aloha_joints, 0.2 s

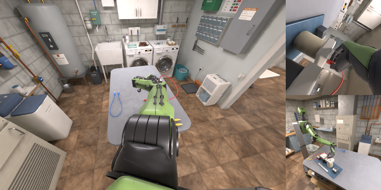R joints -12 68 50 -89 27, 85 -804 155, -97 -17 -16, 18 -98 -4, 8, tips 12 34 124, 22 57 125, 6 57 124, -10 43 56. Torso joints 785. Base. Head -77 44. Camera 67 -74 664, 16 -71 -69, -98 -22 0
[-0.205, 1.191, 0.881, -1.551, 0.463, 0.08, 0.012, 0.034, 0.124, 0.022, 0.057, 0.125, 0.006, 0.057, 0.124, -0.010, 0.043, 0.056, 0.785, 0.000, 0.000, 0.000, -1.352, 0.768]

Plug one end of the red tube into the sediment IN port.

[-0.201, 1.186, 0.884, -1.566, 0.468, 0.00, 0.022, 0.079, 0.097, 0.019, 0.034, 0.113, 0.004, 0.034, 0.112, -0.010, 0.043, 0.056, 0.784, 0.000, 0.000, 0.000, -1.352, 0.768]
